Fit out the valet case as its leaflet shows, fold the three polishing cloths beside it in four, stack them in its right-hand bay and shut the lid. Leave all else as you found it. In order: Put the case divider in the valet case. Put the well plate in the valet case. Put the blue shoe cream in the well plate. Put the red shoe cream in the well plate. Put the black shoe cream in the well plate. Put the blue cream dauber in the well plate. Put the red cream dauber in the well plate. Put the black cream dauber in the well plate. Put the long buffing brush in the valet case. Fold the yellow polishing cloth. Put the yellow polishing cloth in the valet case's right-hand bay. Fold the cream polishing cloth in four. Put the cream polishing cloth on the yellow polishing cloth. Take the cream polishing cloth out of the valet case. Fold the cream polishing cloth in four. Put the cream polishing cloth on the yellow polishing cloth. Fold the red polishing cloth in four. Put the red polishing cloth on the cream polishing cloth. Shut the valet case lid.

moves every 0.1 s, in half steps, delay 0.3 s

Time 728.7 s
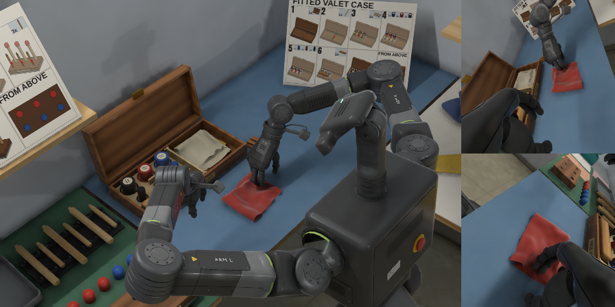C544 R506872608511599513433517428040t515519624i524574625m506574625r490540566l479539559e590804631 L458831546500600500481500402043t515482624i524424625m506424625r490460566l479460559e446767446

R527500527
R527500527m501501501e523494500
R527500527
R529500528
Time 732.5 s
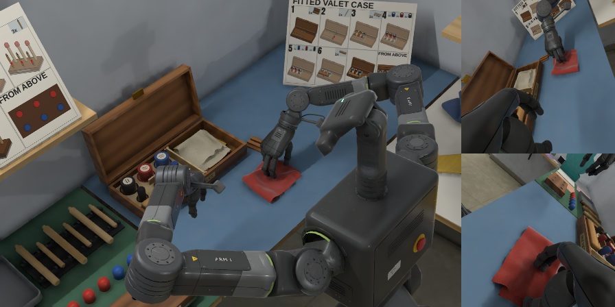C544 R514873617499600500432499427050t515514624i524579625m506578625r490540566l479539559e603808630 L458831546500600500481500402043t515482624i524424625m506424625r490460566l479460559e446767447

hold
Rt500505500m500496500
Rt500504500i500496500m500496500
Rt500504500i500496500m500496500
Rt500504500m500496501
Rt500504500i500496501m500496501
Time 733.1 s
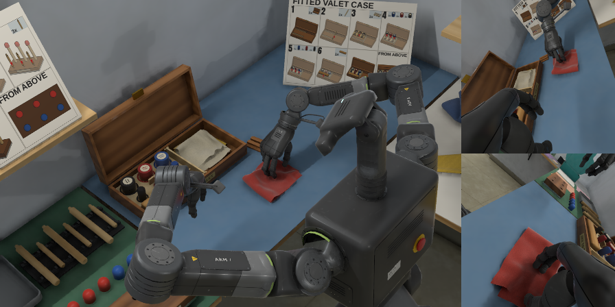C544 R514873617499600500432499427042t515519624i524575625m506575625r490540566l479539559e603808630 L458831546500600500481500402043t515482624i524424625m506424625r490460566l479460559e446767447

Rt500504500m500496500
Rt500504500i500495500m500495500
Rt500505500i500494500m500495500
Rt500505500i500494500m500495500
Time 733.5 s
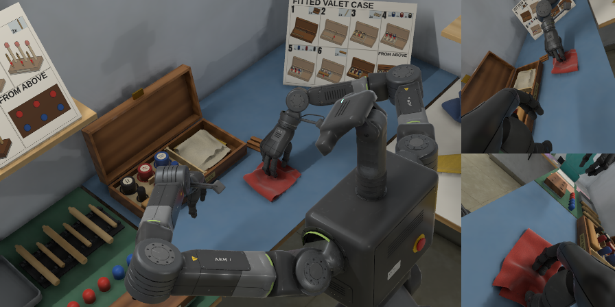C544 R514873617499600500432499427033t515523624i524572625m506570625r490540566l479539559e603808630 L458831546500600500481500402043t515482624i524424625m506424625r490460566l479460559e446767447

Rt500505500i500495500m500495500
Rt499504500i500494500m500495500
Rt499504500i500494500m500495500
Rt500505500i500494500m500495500
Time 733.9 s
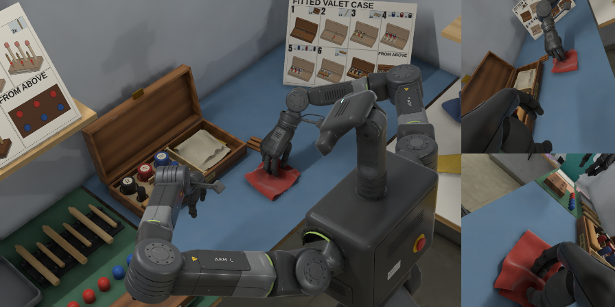C544 R514873617499600500432499427022t516528625i524566626m506565625r490540566l479539559e603808630 L458831546500600500481500402043t515482624i524424625m506424625r490460566l479460559e446767447

Rt500505500i500494500m500495500
Rt500505500i500494500m500495500
Rt500505500i500494500m500495500
Rt500506499i500494499m500495500
